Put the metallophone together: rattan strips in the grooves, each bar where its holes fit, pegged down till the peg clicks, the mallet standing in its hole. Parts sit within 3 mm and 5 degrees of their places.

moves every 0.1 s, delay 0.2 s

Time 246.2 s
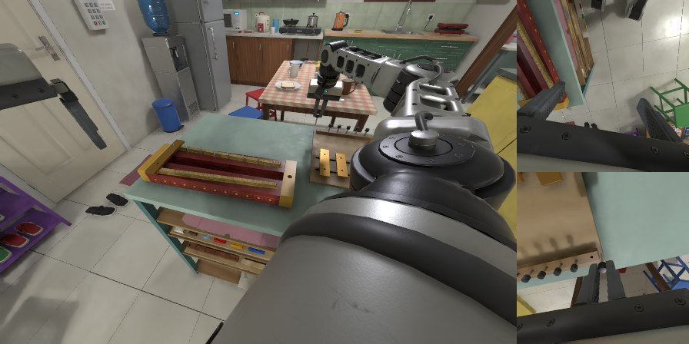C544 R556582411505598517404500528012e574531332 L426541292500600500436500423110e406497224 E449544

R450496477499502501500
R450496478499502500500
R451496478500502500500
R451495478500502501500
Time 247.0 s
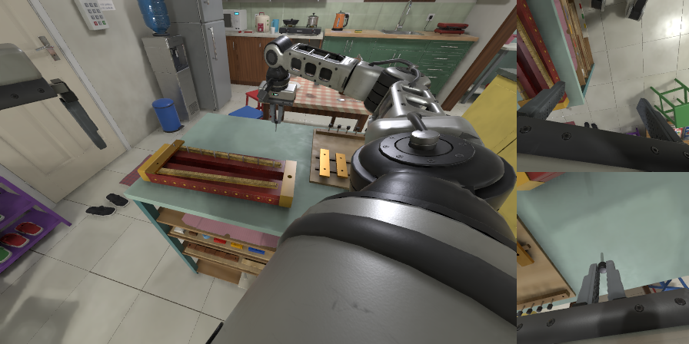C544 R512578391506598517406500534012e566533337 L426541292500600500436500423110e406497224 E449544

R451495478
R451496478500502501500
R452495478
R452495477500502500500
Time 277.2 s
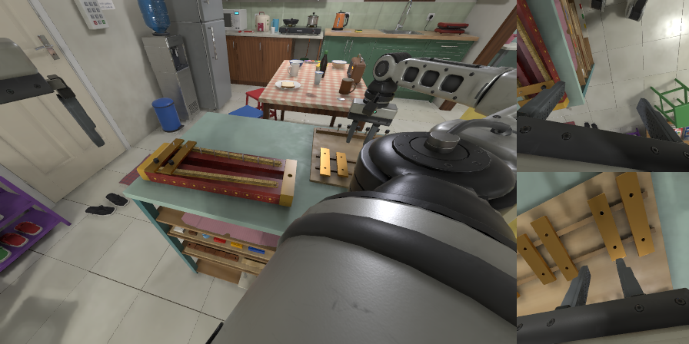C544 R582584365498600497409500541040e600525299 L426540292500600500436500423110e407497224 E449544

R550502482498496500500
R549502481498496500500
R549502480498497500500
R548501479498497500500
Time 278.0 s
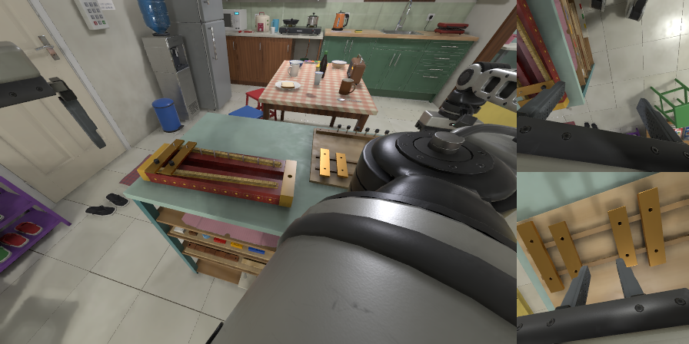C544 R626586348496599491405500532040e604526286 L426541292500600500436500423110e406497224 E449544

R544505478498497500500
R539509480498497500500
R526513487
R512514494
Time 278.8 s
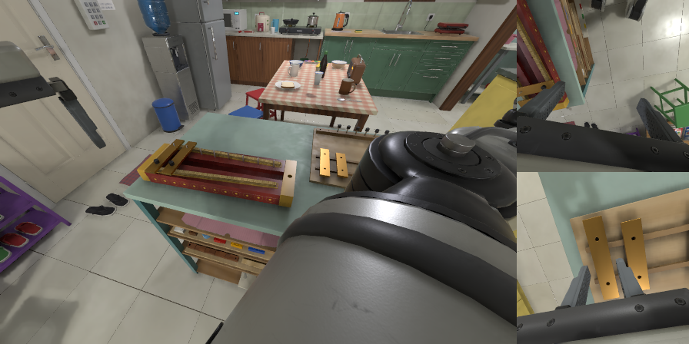C544 R651592335496599487404500527040e603531290 L426541292500600500436500423110e406497224 E449544

R501505500
R502511500
R501518501
R500521501
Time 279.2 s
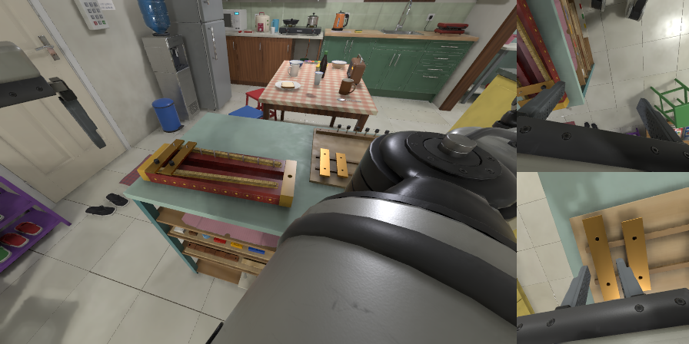C544 R652594335496599487404500527040e603532291 L426541292500600500436500423110e406497224 E449544

R500518500
R500512500
R500506500
hold
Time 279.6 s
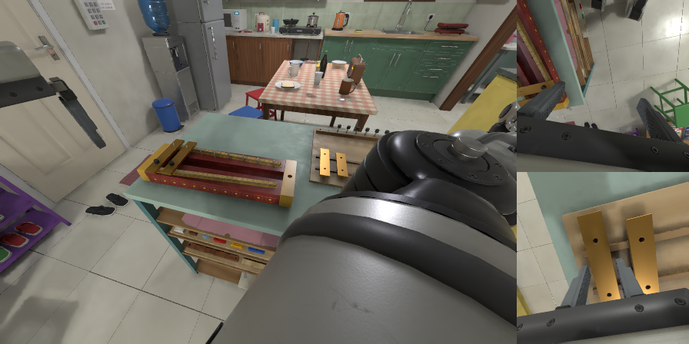C544 R652602335496599487404500527040e602536292 L426541292500600500436500423110e406497224 E449544

hold
R500499500500500500476
hold
hold
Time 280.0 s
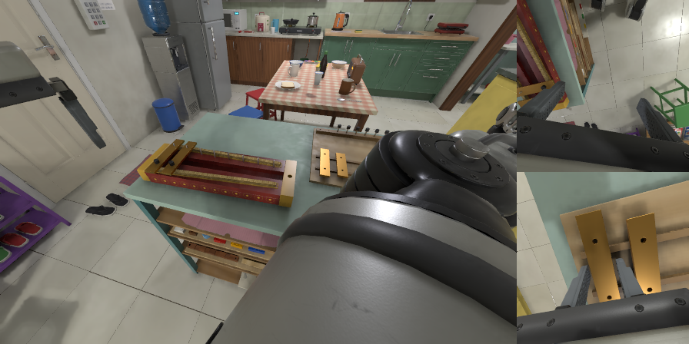C544 R652603335496599487404500527040e602537293 L426541292500600500436500423110e406497224 E449544

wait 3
R500491500
R498483501
R489478504
R477478509
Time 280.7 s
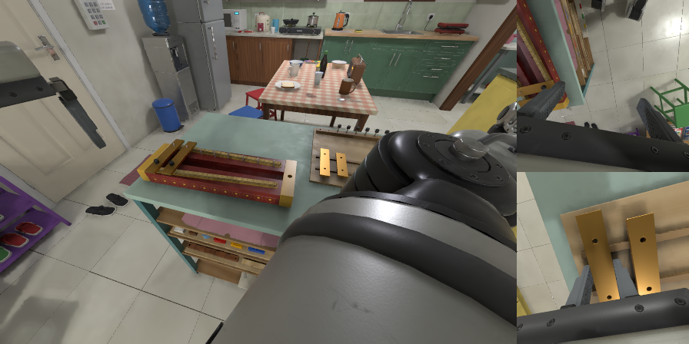C544 R652601335496599487404500527032e602536292 L426541292500600500436500423110e406497224 E449544

R465484515
R455491520
R451494521
R450495520
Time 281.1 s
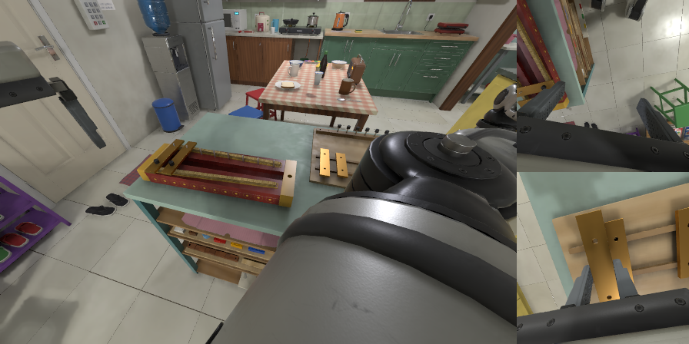C544 R642593339497599487404500527032e604531287 L426541292500600500436500423110e406497224 E449544

R449495520500499501500
R449495519
R449495518
R448494517
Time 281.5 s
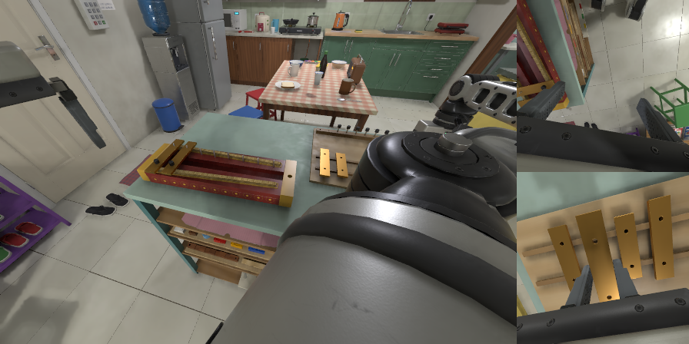C544 R620591348497599487404500526032e604529286 L426541292500600500436500423110e406497224 E449544

R448494515
R448495514
R448495513500499500500
R447495512
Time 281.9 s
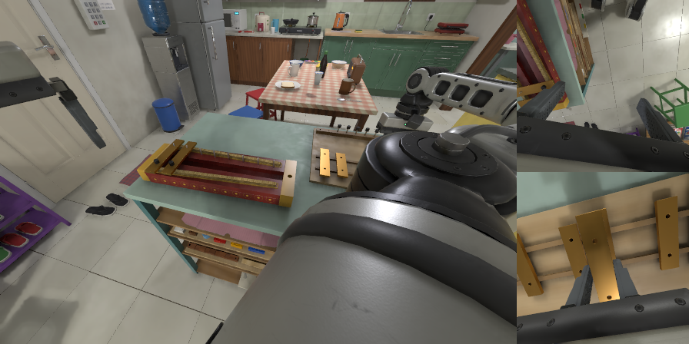C544 R597589356497599487403500526032e603528291 L426541292500600500436500423110e406497224 E449544

R447494510
R447494509e490505523
R447495507
R447494507
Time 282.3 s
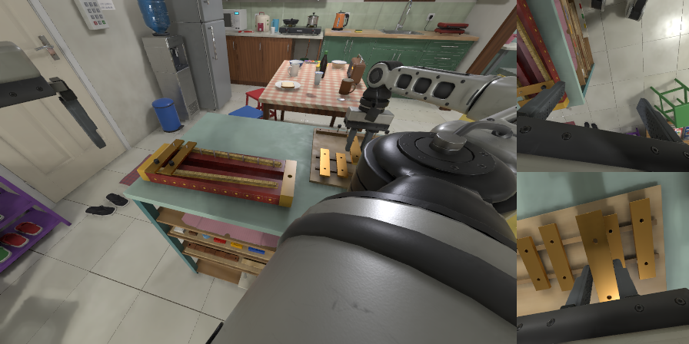C544 R574587361497599487403501525032e600528301 L426541292500600500436500423110e406497224 E449544

R447494505
R446495504500499501500
R446495502
R447495501
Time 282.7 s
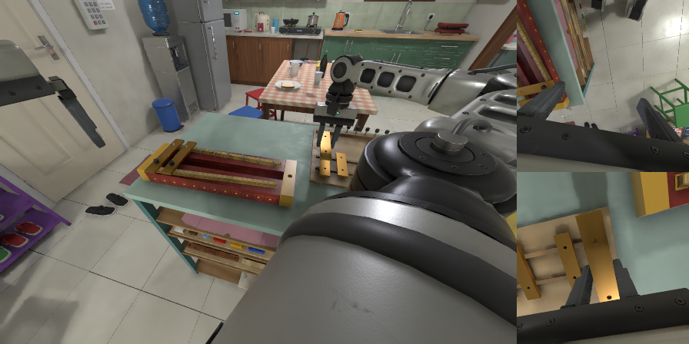C544 R550585364497599486403501525032e593529313 L426540292500600500436500423110e406497224 E449544

R447494500
R446495499
R446495498500499500500
R447495496
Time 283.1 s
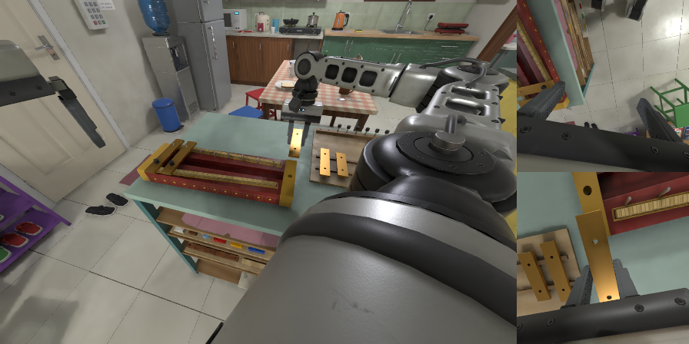C544 R526583365497599486403500525032e582530325 L426540292500600500436500423110e406497224 E449544

R447494495
R447494494
R447495493
R447495491e459499516
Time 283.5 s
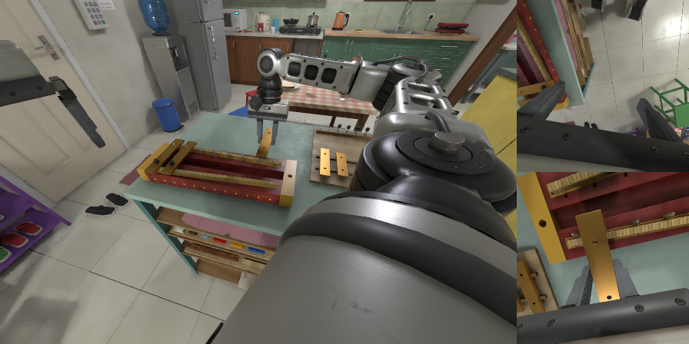C544 R502582363497599486403501524032e567531336 L426540292500600500436500423110e406497224 E449544

R447495490e457497513
R447494490
R447495489500499501500
R448496489
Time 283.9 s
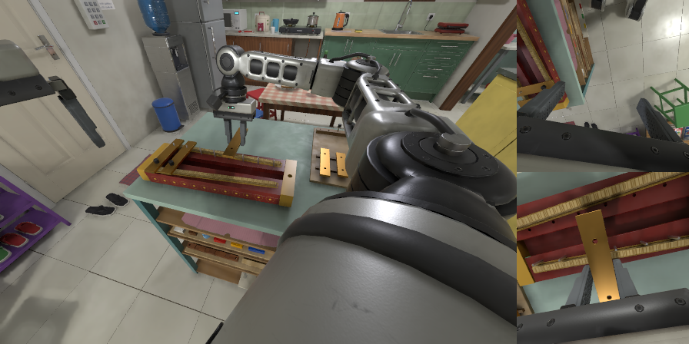C544 R478580360497599486403501524032e548531344 L426540292500600500436500423110e406497224 E449544

R451502490
R457508491
R473514494
R488515498
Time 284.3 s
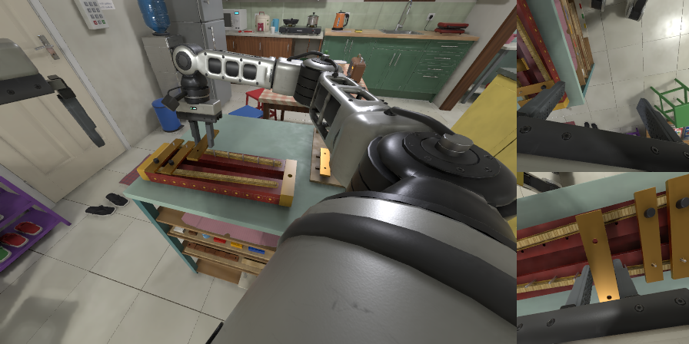C544 R455579355497599486403500523032e527531345 L426540292500600500436500423110e407496224 E449544

R497509500
hold
hold
R501499500
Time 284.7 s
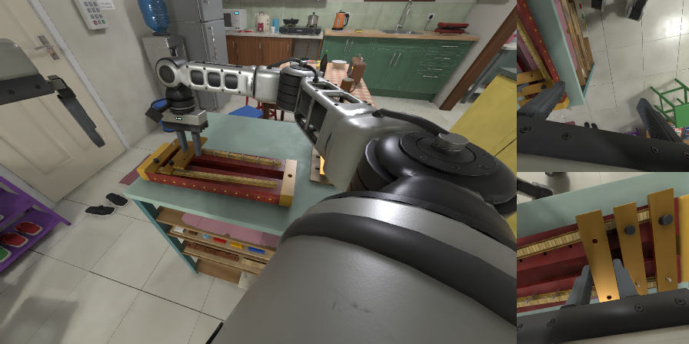C544 R447585354497599486403500523032e519534344 L426540292500600500436500423110e407496224 E449544

R501500500
R500503500
R500507500
R500510500
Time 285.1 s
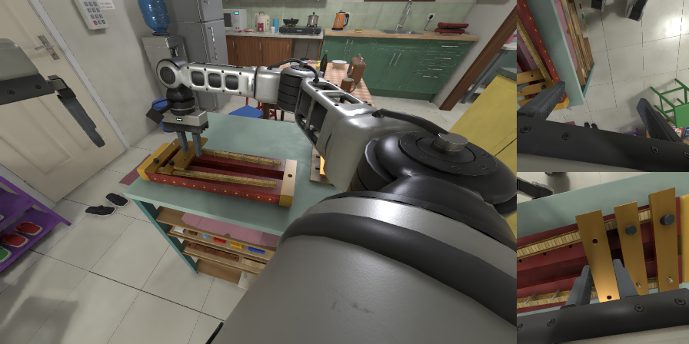C544 R448585354497599486403500523032e520534345 L426540292500600500436500423110e407497224 E449544

R500511500e500501500
R500509500
R500506500500499500510
R500504500500499499507
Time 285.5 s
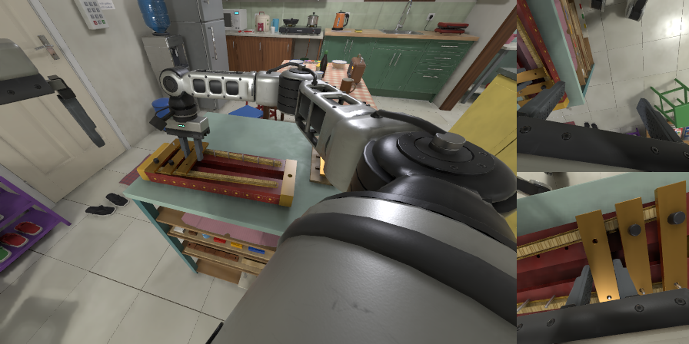C544 R448590354497599486403500523032e520535344 L426540292500600500436500423110e407497224 E449544

R500501500
hold
hold
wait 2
R500492500
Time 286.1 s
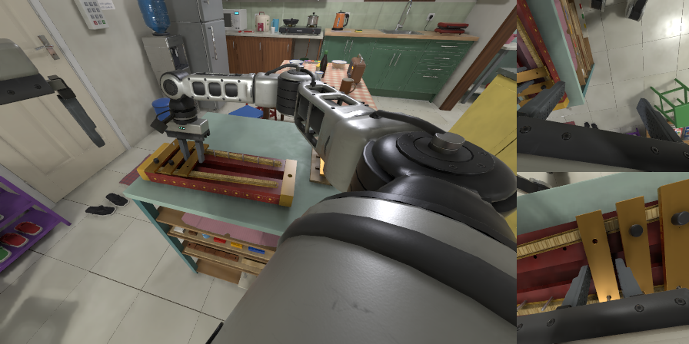C544 R448591354498599486402501522039e519536344 L426540292500600500436500423110e406497224 E449544

R502484501
R510479504501501500500
R520479508502501500486
R533486514503500500500
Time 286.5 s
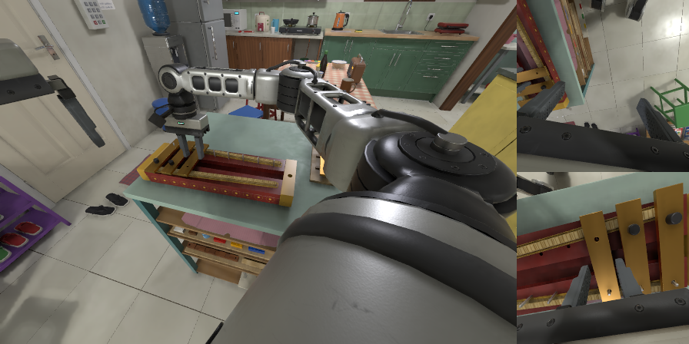C544 R448587354497599486403501522039e519534345 L426540292500600500436500423110e407497224 E449544

R543495519504500499500
R548499521504500499500
R549500520503500499500
R549499520504501499500
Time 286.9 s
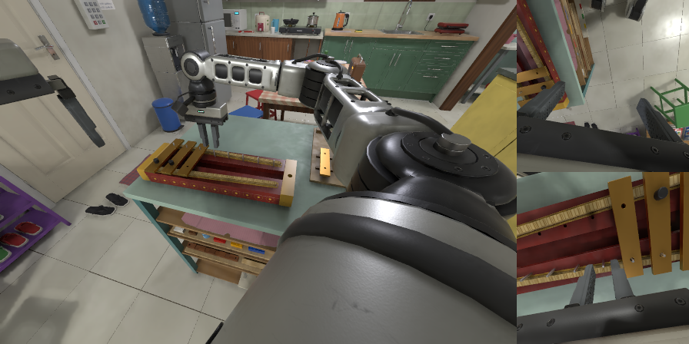C544 R464582361498600492403500523025e532532346 L426540292500600500436500423110e406497224 E449544

R549499521504501498500
R549499521504501498500
R549500521504500499500
R549499521504500499500
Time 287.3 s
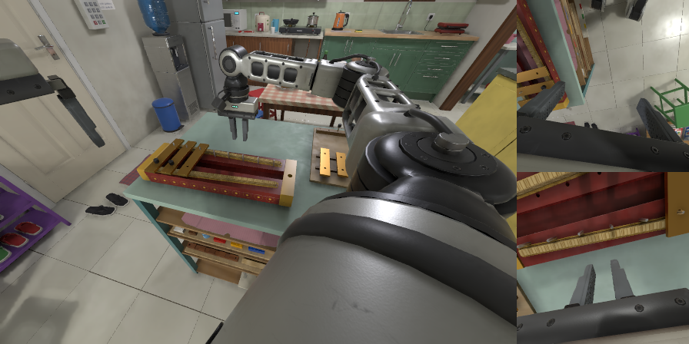C544 R486581370499600498403500524025e550532343 L426540292500600500436500423110e406497224 E449544

R549499521504501498500
R549499520504501498500
R549499521504500499500
R549499521504500499500
